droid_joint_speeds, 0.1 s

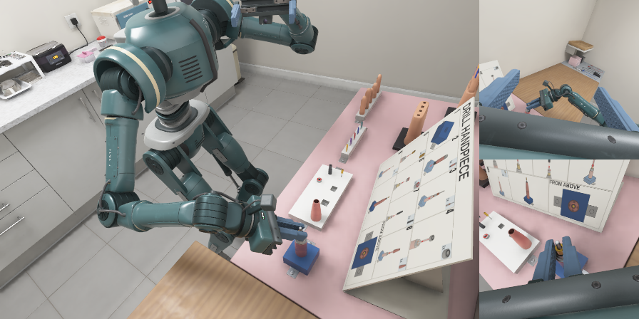R joints 10 43 2 102 -109 63 -30, 532 -322 919, 65 47 -59, 58 -81 0, 12. L joints 67 21 -38 130 -119 58 30, 372 -69 1273, 34 -94 -7, -94 -35 6, 110. Torso joints 394. Base. Camera 661 -654 1471, -44 60 -67, 87 46 -16

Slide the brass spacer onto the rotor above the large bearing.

[-0.04, -0.05, -0.04, -0.14, 0.02, -0.10, -0.15, 1.00, 0.00, -0.01, -0.02, -0.04, 0.00, -0.01, -0.03, 0.00, -0.001, 0.000, 0.000, 0.00]
